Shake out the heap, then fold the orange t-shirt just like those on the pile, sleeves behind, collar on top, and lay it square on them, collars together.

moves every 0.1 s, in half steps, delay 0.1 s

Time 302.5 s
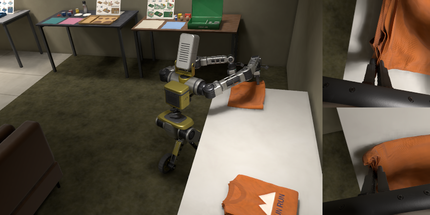C535 R679816766516597482469488406007e635761712 L633816779519596481470487406007e551770798

R501490497 L499490498
hold
hold
hold
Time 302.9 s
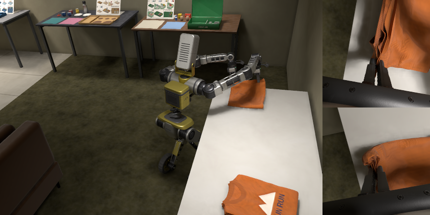C535 R679813766517597482469488406007e635760712 L633813779519596481469487406007e551770798

hold
hold
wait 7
R500496500e497488499 L500496500
R500484500e497478499 L500484500e499480503
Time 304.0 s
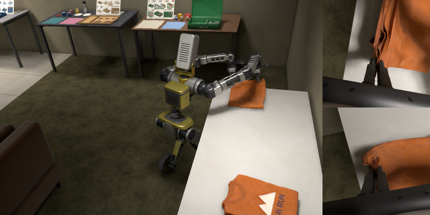C535 R679813766517597482469488406007e635759712 L633813779519596481469487406007e551769798

R500470500e499468498 L499470498502500499500e499466503
R500458500e499460498 L498458501e498458501
R500450500e499456498 L498450501e499454498
R500450500e500456500 L500450500e501454497
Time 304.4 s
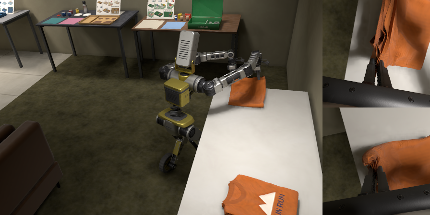C535 R679804766517597482469488406007e635751712 L632804779519596482469488405007e551761798

R500452500e500454500 L500452500e501456497
R500458500e500456500 L500458500e500458500
R500456500e500456500 L500458500e500456500
R500458500e500458500 L500460500e500458500
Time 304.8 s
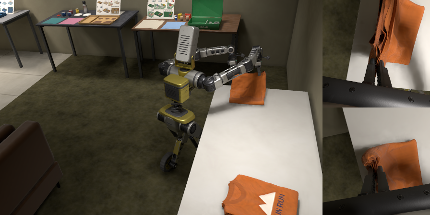C535 R679794766517597482469488406007e635741712 L633794779519596482469488406007e551751798

R500458500e500460500 L500458500e500460500
R500460500e500460500 L500460500e500460500
R500462500e502462499 L500462500e500460500
R500462500e502460499 L500462500e500460500
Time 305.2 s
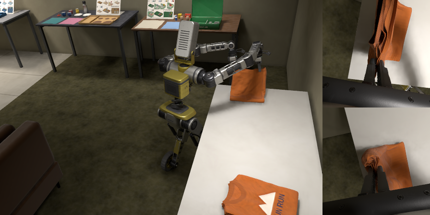C535 R679785766517597482469488406007e635733712 L633785779519596482469488405007e551742798

R500468500e502460499 L500466500e499462503
R500478500e502470499 L500478500e499474503
Le499492503
hold
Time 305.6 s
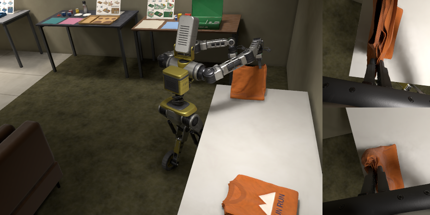C535 R679781766517597482469488406007e635727712 L633781779519596482469488406007e551737798

hold
hold
hold
hold
R497478499505498498500 L497478499506498499500
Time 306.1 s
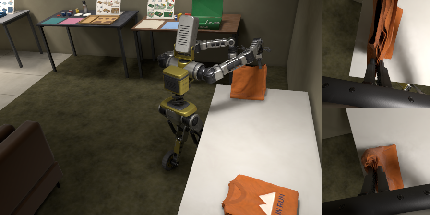C535 R679781766517597482469488406007e635727712 L633781779519596482469488406007e551737798

R497456497511498495500 L496456495513498499500
R495444494515498495500 L495444494514498498500
R496446495515498495500 L496446495514498498500
R497448497514498496500 L497448497514498498500
